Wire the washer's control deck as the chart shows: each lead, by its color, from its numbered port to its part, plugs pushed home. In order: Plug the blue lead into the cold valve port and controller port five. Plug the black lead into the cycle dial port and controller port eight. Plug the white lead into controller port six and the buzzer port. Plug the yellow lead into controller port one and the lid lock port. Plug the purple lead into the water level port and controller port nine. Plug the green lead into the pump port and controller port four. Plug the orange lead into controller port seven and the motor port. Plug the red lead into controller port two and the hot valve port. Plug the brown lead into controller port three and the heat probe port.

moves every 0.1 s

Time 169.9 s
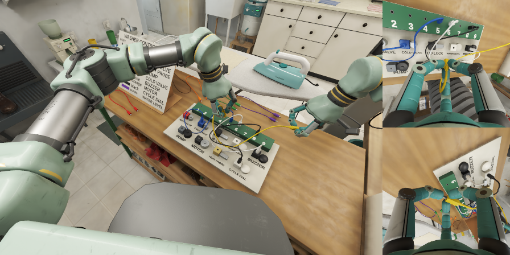C551 R588609332474596503404474501013t500486631i512506632m487507632e633566266 L525602349534594496594466505007t500512646i509493646m490493646e439553329

R425467505501501511500 L431491513498494508500
R423474505501501511500 L431491513499494508500
R422482505501502512500 L431491512499494508500
R420490506500502512500 L430491512499494509500
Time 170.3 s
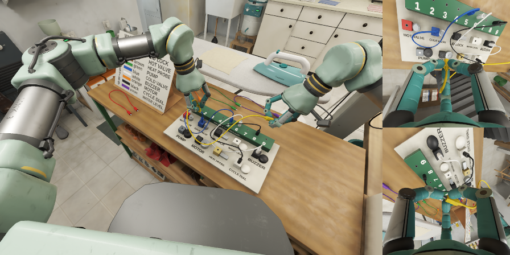C551 R562601334462592505408462503013t500486631i512506632m487507632e626569277 L502600353526597497596475512007t500512646i509493646m490493646e424547327

R419495506500502513500t500503499i492498496 L431491513499494509500e463487488
R418497506500502512500 L431491513500494509500e465488487
R418499506500502513500 L431492513500494508500
R418499506500502512500e450531532 L430492512500494508500
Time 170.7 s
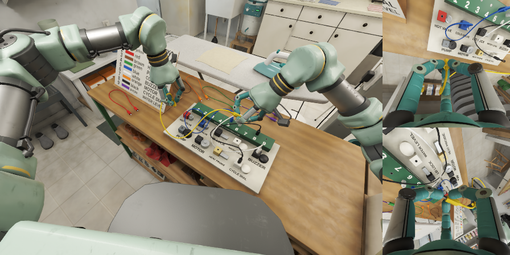C551 R535600337449586505414449505013t500486632i512507632m487507632e613577289 L478597358517599498597484519007t500512646i509493646m490493646e410542322

R418499506501502513500 L430491512500494508500
R418498505501502512500 L431491512500494509500
R419499505501502512500 L432491512501494509500
R422498505500502512500 L434492512501494508500
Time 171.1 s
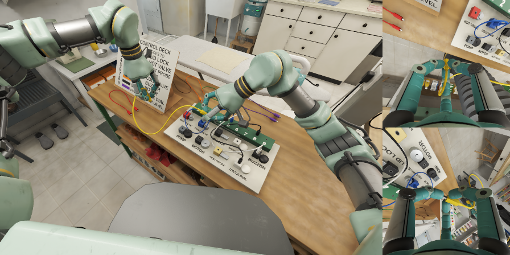C551 R507600339438578507422438506013t500486632i512507632m487507632e596587298 L455595363507600499596493526007t500512646i509493646m490493646e400538316

R427498505500502512500 L439492511501494507500
R441498504500502510500 L451493509501495506500
R457499502501501507500 L465494506500496505500
R477499501 L481496503
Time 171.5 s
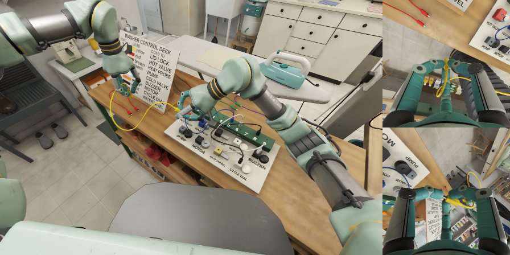C551 R488599341431571508429430508013t500486632i512507632m487507632e580593303 L439593366501600500595499532007t500512646i509493646m490493646e394535311

hold
hold
hold
R501498498
hold
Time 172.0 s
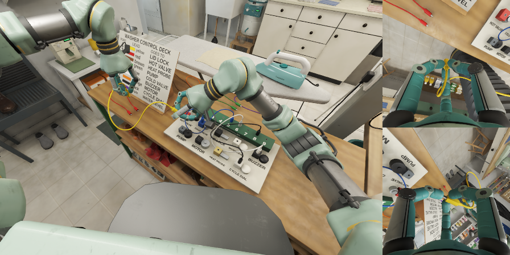C551 R486600341430571508430429508013t500486632i512507632m487507632e578594303 L437593366500600500595500532007t500512646i509493646m490493646e393535311

hold
hold
R503498499 L503498498
hold
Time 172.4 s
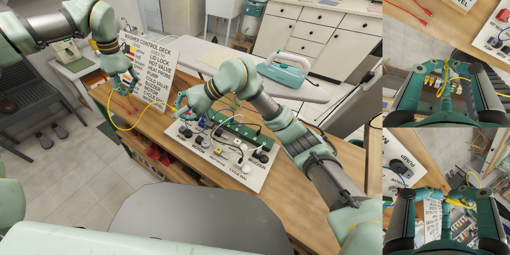C551 R486599341430571508430429507013t500486632i512507632m487507632e578594303 L437593366500600500595500532007t500512646i509493646m490493646e393535311

hold
hold
hold
B500500499
B500500492
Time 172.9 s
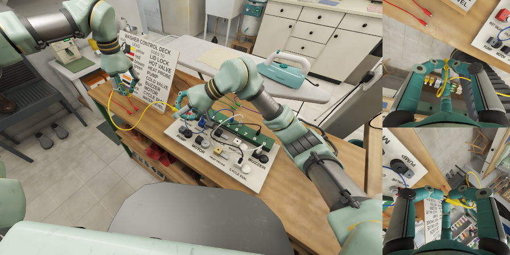C551 R487599341430571508429429507013t500486632i512507632m487507632e578594303 L438593366500600500595500532007t500512646i509493646m490493646e393535311

B500500480
B500501464
B500501450
B501502437
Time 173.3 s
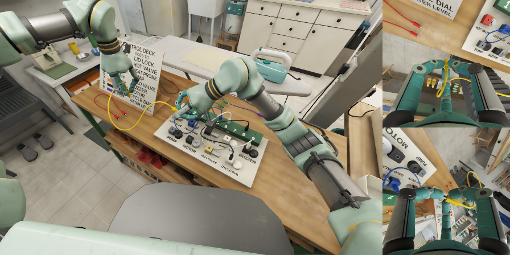C551 R487599341430571508429430507013t500486632i512507632m487507632e577594305 L438593366501600500595500532007t500512646i509493646m490493646e392535309

B501502429
B501502423
Ri492497495 B500501421
B500501423
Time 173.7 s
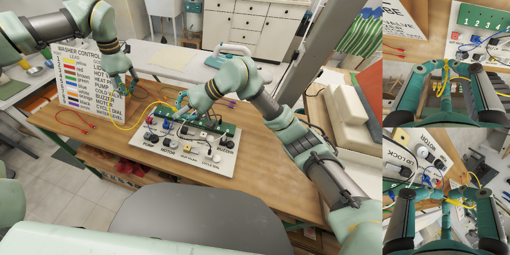C551 R487599341430571508429429508013t500486632i512506632m487507632e576594305 L438593366500600499595500532007t500512646i509493646m490493646e391535308

B500501428
B501501436
B501501446
R500499499 B500501460
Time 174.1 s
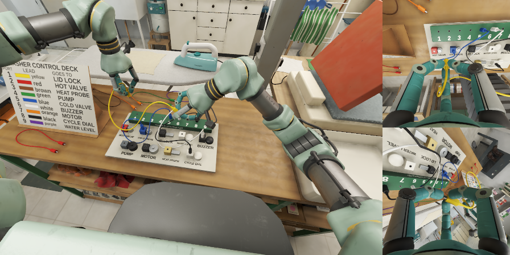C551 R486599341430571508430429507013t500486632i512506632m487507632e577594304 L438593366500600500595500532007t500512646i509493646m490493646e392535309

B500501475
L500498498501500500500
hold
hold
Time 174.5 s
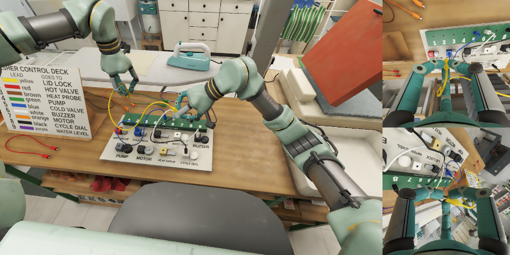C551 R487599341430571508430429507013t500486632i512506632m487507632e578594303 L438593366500600500595500532007t500512646i509493646m490493646e393535311

hold
hold
hold
hold
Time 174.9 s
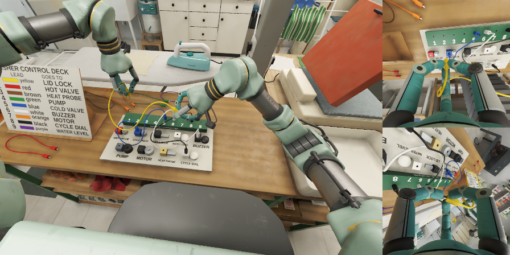C551 R487599341430571508430429507013t500486632i512506632m487507632e578594303 L438593366500600500595500532007t500512646i509493646m490493646e393535311

hold
hold
hold
hold
R496503503 L496505502
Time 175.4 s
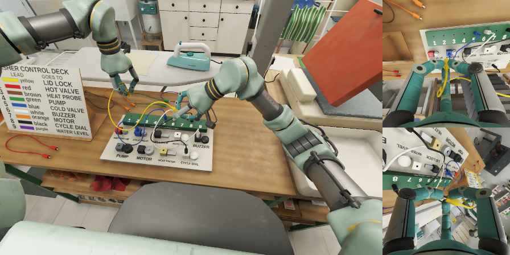C551 R487599341430571508429429507013t500486632i512506632m487507632e578594303 L438593366500600500595500532007t500512646i509493646m490493646e393535311

R489509508 L489514507
R479518515 L479528515
R472524521 L473539520
R473523520 L473546520
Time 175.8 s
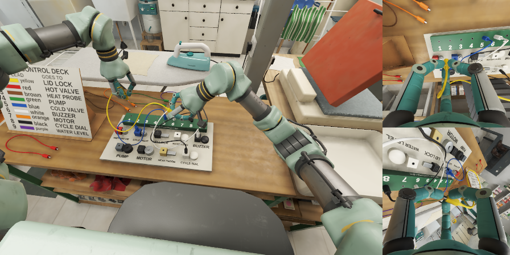C551 R479606347430571508430429507013t500486632i512506632m487507632e572595304 L431603372500600500595500532007t500512646i509493646m490493646e393539312

R479518516500501500500 L478546515
R489509509 L487541508
R496504503 L495534502
L500526499
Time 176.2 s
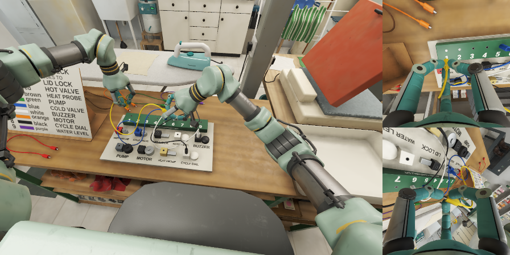C551 R475610350430571508430430508013t500486632i512506632m487507632e567596304 L426617375500600500595500532007t500512646i509493646m490493646e393548312

L501518499
L501510499
hold
hold
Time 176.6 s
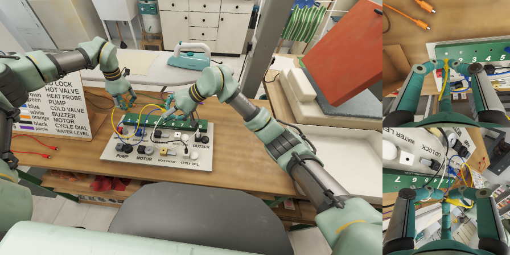C551 R475610350430571508430430508013t500486632i512506632m487507632e567596304 L426621375500600500595500532007t500512646i509493646m490493646e393551313

hold
hold
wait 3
L501502499
L501506499
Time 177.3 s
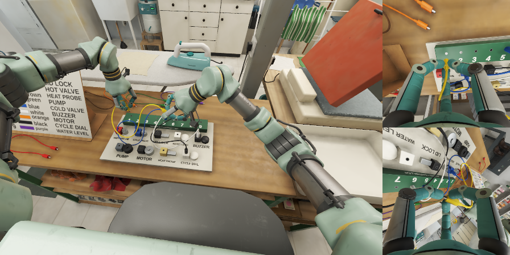C551 R475610350430571508430429508013t500486632i512506632m487507632e567596304 L426621375500600500595500532007t500512646i509493646m490493646e393551313

L501513499
L501517498
L501519498
L501518499
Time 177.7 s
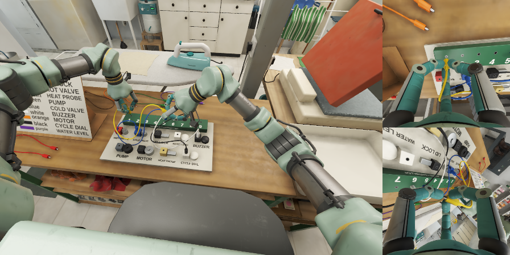C551 R475610350430571508430430508013t500486632i512506632m487507632e567596304 L426627375500600500595500532007t500512646i509493646m490493646e394554313

L501517499
L501514499501501500500
L501513497
L500512497
